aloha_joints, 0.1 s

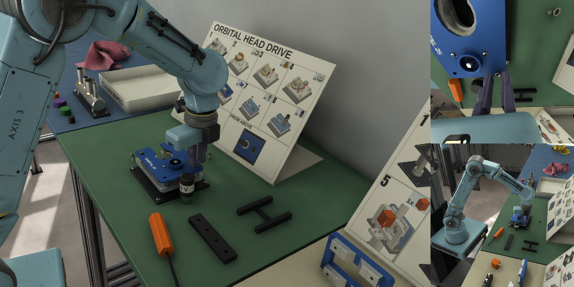R joints -27 23 -4 105 -15 61 76, 493 192 76, 1 -1 -100, 94 35 0, 16. Torso joints 424. Base. Camera 221 -458 542, 36 77 -52, 92 -40 5
[-0.474, 0.398, -0.070, 1.826, -0.264, 1.072, 1.322, 0.22, 0.424, 0.000, 0.000, 0.000]

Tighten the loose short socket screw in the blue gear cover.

[-0.400, 0.399, 0.040, 1.824, -0.325, 1.076, 0.896, 0.22, 0.424, 0.000, 0.000, 0.000]
